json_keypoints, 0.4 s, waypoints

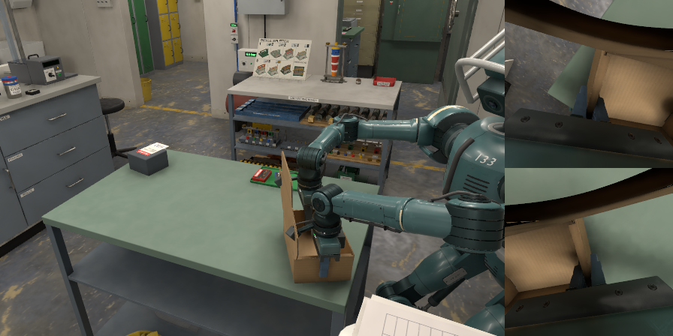R 511 -93 41, 0 1 -100, -1 -100 -1, 9. L 515 117 37, 1 1 -100, -3 -100 -1, 9. Base. Camera 729 842 706, -5 -89 -45, -100 7 -3
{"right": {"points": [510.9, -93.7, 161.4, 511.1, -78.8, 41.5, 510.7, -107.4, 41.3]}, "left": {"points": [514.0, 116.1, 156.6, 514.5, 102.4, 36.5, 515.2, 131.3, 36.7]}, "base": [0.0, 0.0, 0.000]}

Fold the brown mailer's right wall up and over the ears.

{"right": {"points": [512.7, -94.0, 146.4, 512.8, -83.8, 26.4, 512.7, -104.2, 26.4]}, "left": {"points": [516.0, 115.9, 145.7, 514.3, 107.2, 25.6, 514.9, 127.2, 25.8]}, "base": [0.0, -0.1, 0.001]}
